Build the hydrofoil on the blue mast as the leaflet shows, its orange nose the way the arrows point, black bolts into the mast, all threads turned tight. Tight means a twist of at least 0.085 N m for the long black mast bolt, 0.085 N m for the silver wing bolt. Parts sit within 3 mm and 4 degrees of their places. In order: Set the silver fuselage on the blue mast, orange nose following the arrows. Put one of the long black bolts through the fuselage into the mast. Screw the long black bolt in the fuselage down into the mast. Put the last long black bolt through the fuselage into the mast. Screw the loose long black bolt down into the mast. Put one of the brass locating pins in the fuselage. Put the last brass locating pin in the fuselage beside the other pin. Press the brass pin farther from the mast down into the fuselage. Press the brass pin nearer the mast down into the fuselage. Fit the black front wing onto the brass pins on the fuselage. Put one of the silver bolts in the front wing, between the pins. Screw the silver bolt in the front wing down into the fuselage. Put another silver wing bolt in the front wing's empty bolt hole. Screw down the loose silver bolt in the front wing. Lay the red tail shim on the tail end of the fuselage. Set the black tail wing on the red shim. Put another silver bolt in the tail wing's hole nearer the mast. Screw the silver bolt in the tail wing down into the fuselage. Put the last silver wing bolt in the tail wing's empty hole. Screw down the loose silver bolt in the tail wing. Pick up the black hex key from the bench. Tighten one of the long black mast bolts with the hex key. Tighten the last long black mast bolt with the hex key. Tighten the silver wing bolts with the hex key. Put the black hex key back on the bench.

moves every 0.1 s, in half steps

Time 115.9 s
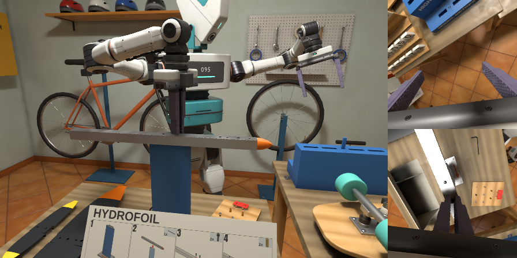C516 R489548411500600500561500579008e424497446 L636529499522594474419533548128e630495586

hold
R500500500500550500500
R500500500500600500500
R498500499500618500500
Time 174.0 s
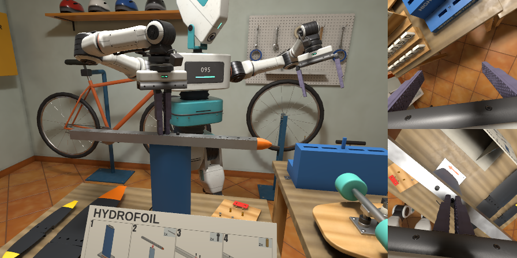C516 R479549412500600500405500470009e415489451 L636529500522594474419533548128e630495586

R501500498498620499500
R501500498498620499500e501486504
R501500498500620500500
R501500498500620500500
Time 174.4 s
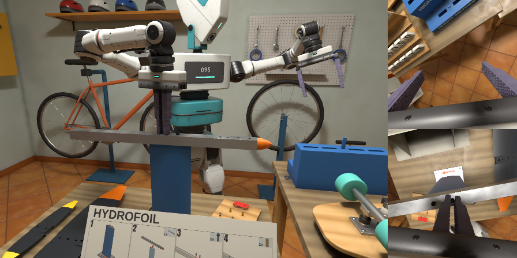C516 R479549412500600500417500556009e415487452 L636529500522594474419533548128e630495586

R501500498500620500500
R501500498500620500510e503486503
R501500498500620500507
R500500500500602500500
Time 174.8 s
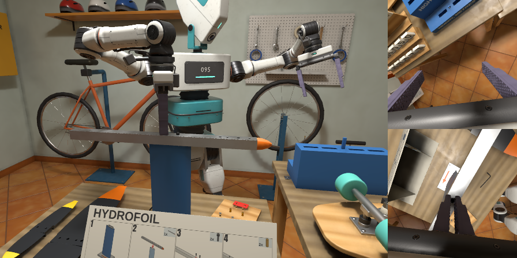C516 R479549412500600500492500600009e416485453 L636529500522594474419533548128e630495586

R500500500500520500500
R500500500499430502500
R498500499499388502500
R498500499500380500500e498506499
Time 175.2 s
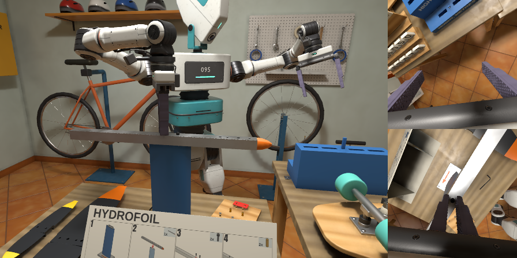C516 R479549412499600500465500594016e416487452 L636529499522594474419533548128e630495586

R500502500500380500500
R500500500500380500500
R500500500502380501500
R500502500500380500500e501506496
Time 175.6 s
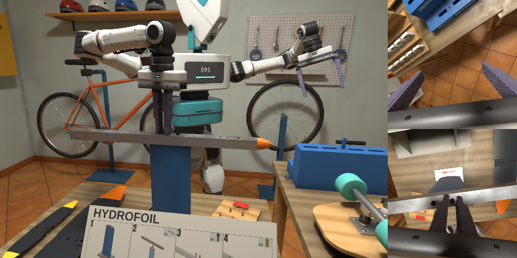C516 R479549412500600500405500532016e415489452 L636529500522594474419533548128e630496586

R500500500500380500500
R499500502500380500500
R500500500500380500500
R500500500500380500500e501504498
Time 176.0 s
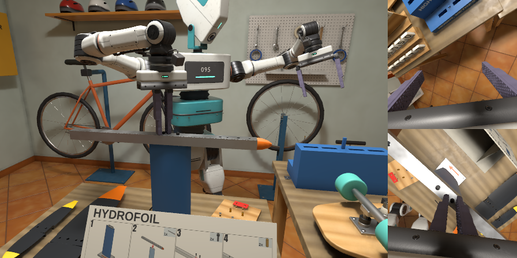C516 R479549412500600500416500445016e415490451 L636529499522594474419533548128e630495586

R500500500500380500500
R500500500500380500500
R500502500500380500500
R500502500500380500500e503506497
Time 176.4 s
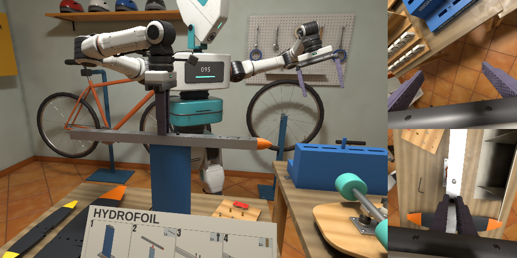C516 R479549412500600500491500400016e415492451 L636529500522594474419533548128e630495586

R500500500499380502500
R498500499499380502500
R500500500502380501500e502502499
R500500500502380501500
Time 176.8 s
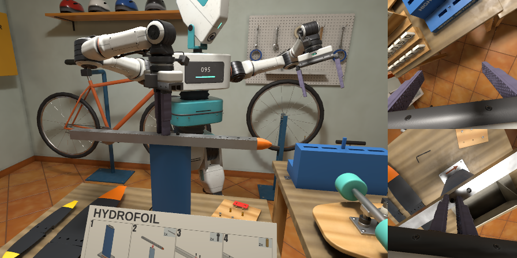C516 R479549412500600500572500431016e415493450 L636529499522594474419533548128e630495586

R500500500500380500500
R500502500500380500484
R500500500500380500500e501504498
R500500500500388500500
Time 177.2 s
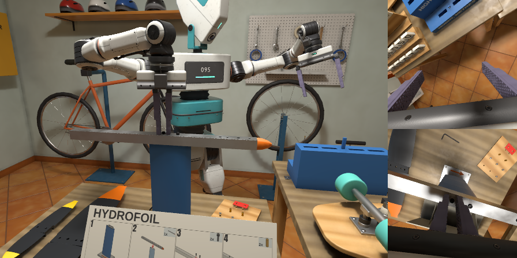C516 R479549412500600500599500513016e415495450 L636529499522594474419533548128e630495586

R500500500500430500500
R500500500499474502500
R500500500
hold
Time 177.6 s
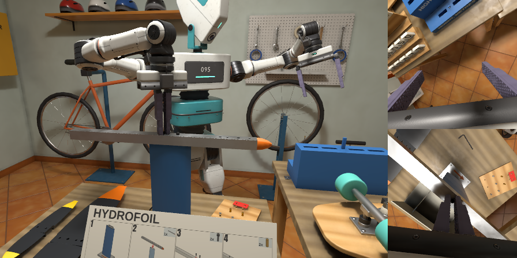C516 R479549412499600500590501544009e415495450 L636529499522594474419533548128e630495586

hold
hold
R500500500500550500500
R500500500500600500500e499490504
R500500500500620500500
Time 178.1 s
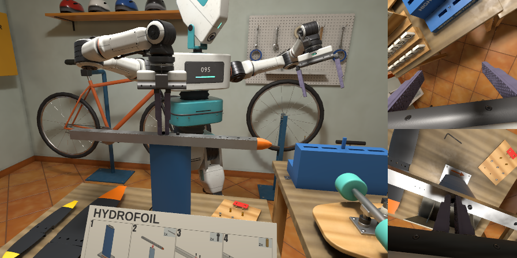C516 R479549412500600500600500498009e415494450 L636529500522594474419533548128e630495586

R500500500500620500500
R500500500498620499500
R500500500498620499500
R500500500500620500500e499488504
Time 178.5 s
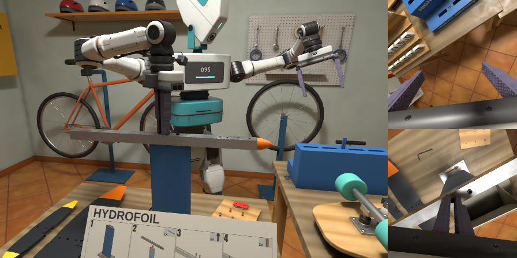C516 R479549412500600500560500420009e415494450 L636529500522594474419533548128e630495586

R500500500500620500500
R500500500500620500500
R500500500500620500500
R501500498498620499500
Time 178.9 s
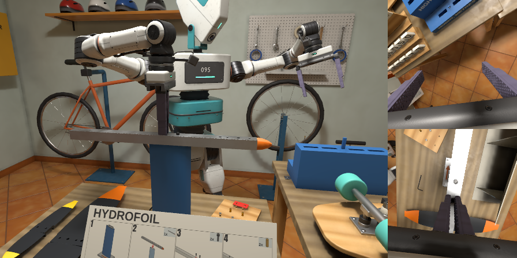C516 R479549412500600500475500403009e415492451 L636529499522594474419533548128e630495586

R501500498498620499500e499488504
R501500498498620499500
R501500498500620500500
R501500498500620500500
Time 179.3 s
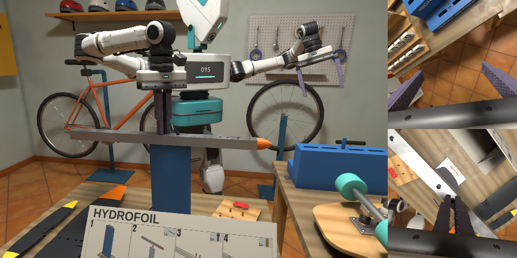C516 R479549412500600500409500459009e415490451 L636529500522594474419533548128e630495586

R501500498498620499500e501486504
R501502498498620499500
R501502498500620500500
R501502498500622500500
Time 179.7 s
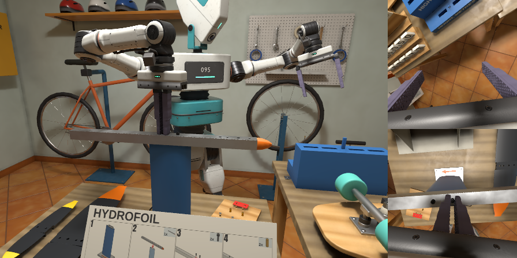C516 R479549412500600500411500546009e415488452 L636529500522594474419533548128e630495586

R501502498500620500500
R500502500500620500500e501486504
R500502500500620500500
R500502500500620500500
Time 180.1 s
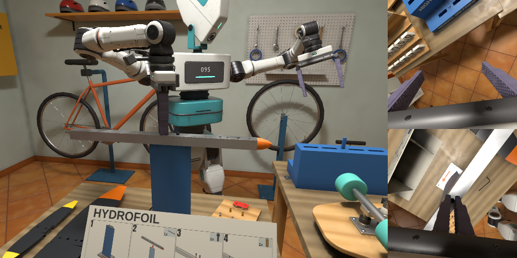C516 R479549412500600500480500598009e415486452 L636529500522594474419533548128e630495586

R500502500500612500500
R500502500500572500500
hold
hold
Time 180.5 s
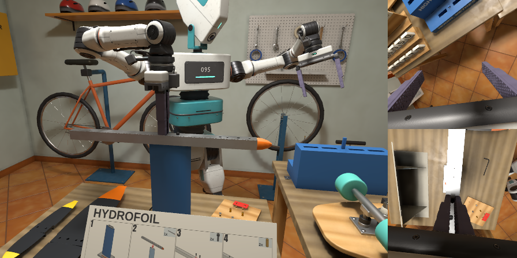C516 R479549412500600500523500597009e416485453 L636529500522594474419533548128e630495586

hold
R501502498500500500510
R501502498500500500509
hold
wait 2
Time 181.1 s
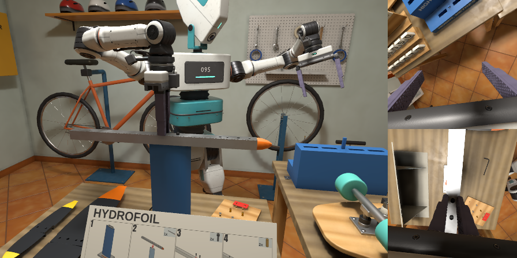C516 R479549412500600500523500597018e416485453 L636529500522594474419533548128e630495586

hold
R500494500
R500482500
R503464503500498500508
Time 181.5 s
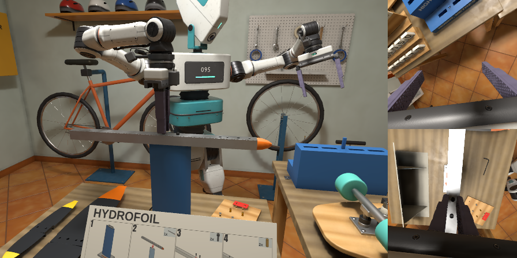C516 R479547412500600500523500597018e416485453 L636529499522594474419533548128e630495586

R506448508500496500500
R522464525500488500500
R550506551500472500500e517486499
R564548568499462502500
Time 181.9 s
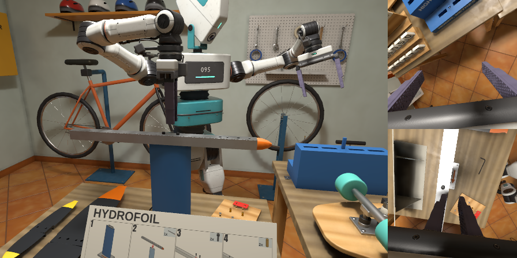C516 R486544420500600500508500600026e418481453 L636529500522594474419533548128e630495586

R567572566500462500500
R564588560502462499500
R562594553502462499500
R562598544500464500500
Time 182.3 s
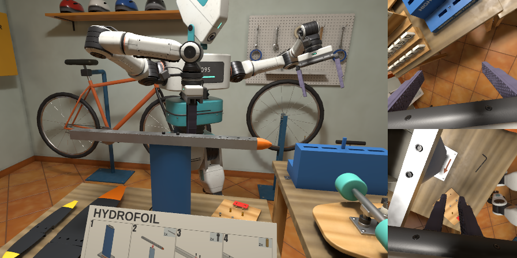C516 R500563432499600500480500598026e426485449 L636529499522594474419533548128e630495586

R562600538500464500500
R561604534501462498500
R560604529501462498500e568538480
R558604529501464498500e575540484
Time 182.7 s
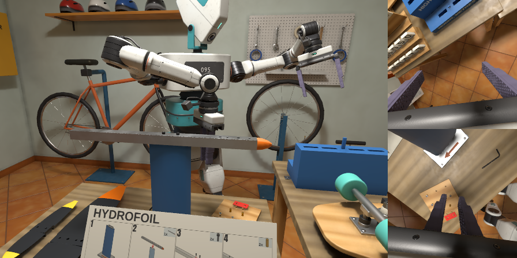C516 R513585440499600500453499588026e441493443 L636529499522594474419533548128e630495586

R558604529499464498500
R560604531499464498500
R560604531499464498500
R560602531500464500500
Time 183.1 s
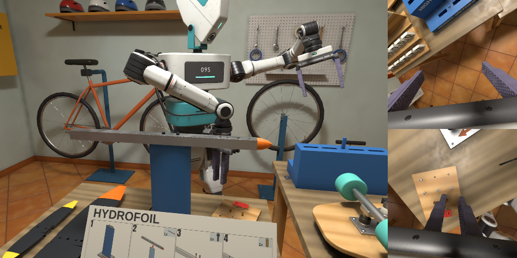C516 R526608447499600500431500572026e458505441 L636529499522594474419533548128e630495586

R556598530500466500500
R549586526499470498500
R540568521499476498500
R529548514499482498500
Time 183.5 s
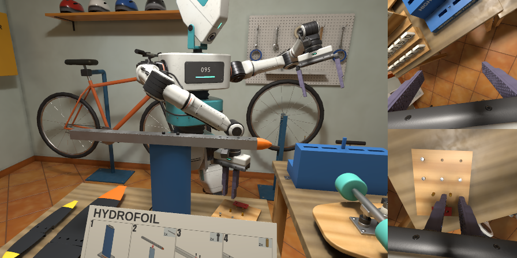C516 R536625453499600500417499556026e472518444 L636529499522594474419533548128e630495586

R519530507499488498500
R508514502
hold
R500500500500500500500
hold
R500500500
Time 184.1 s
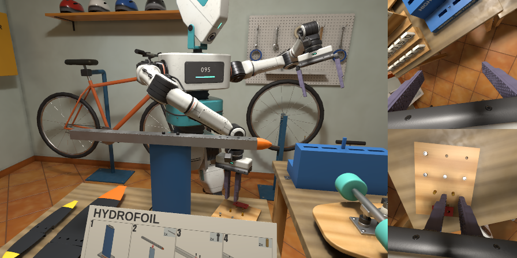C516 R538628453500600500415500553026e475521446 L636529499522594474419533548128e630495586

R500508500
R499522502
R499536502
R498542501
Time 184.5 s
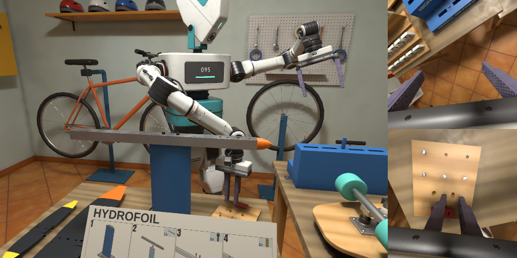C516 R538633454500600500415500553026e476524447 L636529500522594474419533548128e630495586

R498540501
R500534500500500500500
R500524500
R500516500
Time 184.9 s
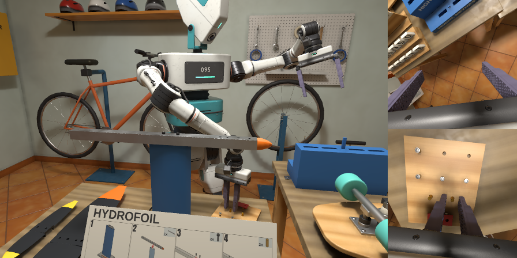C516 R538640454500600500415500553026e477529448 L636529499522594474419533548128e630495586

R501508498
hold
hold
R500500500500500500474
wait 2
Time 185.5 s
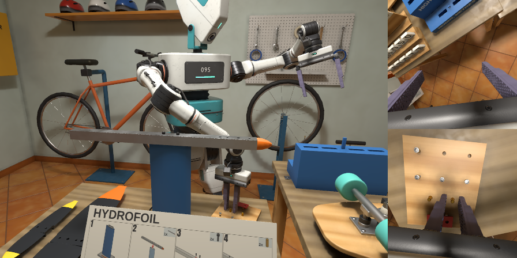C516 R538641454500600500415500553026e477530448 L636529499522594474419533548128e630495586

hold
hold
hold
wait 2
R500488500
